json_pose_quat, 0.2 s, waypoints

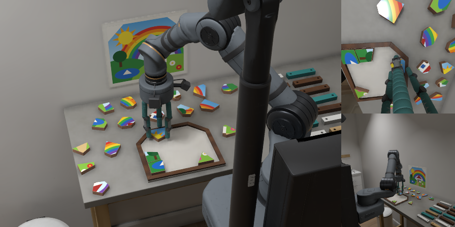R 509 209 814, 0 0 -100, 76 65 0, 51. Base. Camera -728 488 1947, 74 -19 -64, -27 -96 -2
{"arm": {"position": [0.509, 0.209, 0.814], "rotation": [0.001, 0.421, 0.907, 0.000], "gripper": 0.051}, "base": [0.000, 0.000, 0.000]}

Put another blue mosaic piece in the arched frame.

{"arm": {"position": [0.511, 0.212, 0.830], "rotation": [0.001, 0.425, 0.905, 0.000]}}
